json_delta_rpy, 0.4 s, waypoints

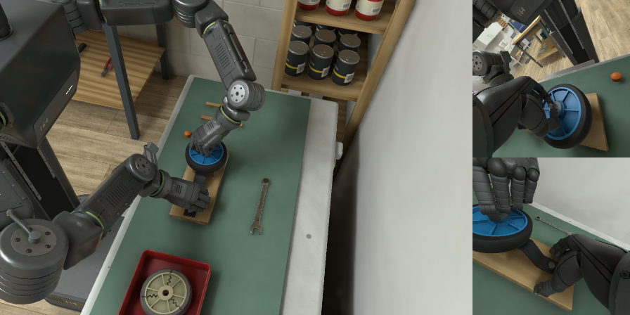R 454 -53 47, 1 37 -93, 100 -1 1, 65, tips 13 1 105, 18 78 105, 4 78 105, -10 78 102, -23 80 90. L 466 54 98, 1 0 -100, 83 56 0, 4, tips 15 -27 90, 15 -49 92, 6 -38 53, -8 -35 48, -18 -35 43. Base. Camera 636 -547 886, -9 60 -79, 98 21 5

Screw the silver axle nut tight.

{"right": {"position": {"x": -0.7, "y": -0.4, "z": -6.0}, "rotation": {"roll": 0.3, "pitch": 1.4, "yaw": -0.3}, "grip": 0.81, "thumb": {"thumb_x": 0.1, "thumb_y": -0.1, "thumb_z": 0.0}, "index": {"index_x": 0.0, "index_y": 0.1, "index_z": 0.0}, "middle": {"middle_x": -0.8, "middle_y": 0.4, "middle_z": 0.0}, "ring": {"ring_x": -4.4, "ring_y": -0.8, "ring_z": 1.6}, "little": {"little_x": 0.0, "little_y": 0.0, "little_z": 0.1}}, "left": {"position": {"x": 2.6, "y": 1.3, "z": -0.7}, "rotation": {"roll": 0.3, "pitch": 0.0, "yaw": 38.1}, "grip": 0.13, "thumb": {"thumb_x": 0.0, "thumb_y": 3.9, "thumb_z": 0.0}, "index": {"index_x": -1.0, "index_y": -6.5, "index_z": -1.2}, "middle": {"middle_x": 0.0, "middle_y": 0.5, "middle_z": 2.0}, "ring": {"ring_x": 0.0, "ring_y": 0.3, "ring_z": 1.0}, "little": {"little_x": 0.1, "little_y": 0.5, "little_z": 1.5}}, "base": {"forward": 0.0, "left": -0.1, "turn_left": 0.0}}
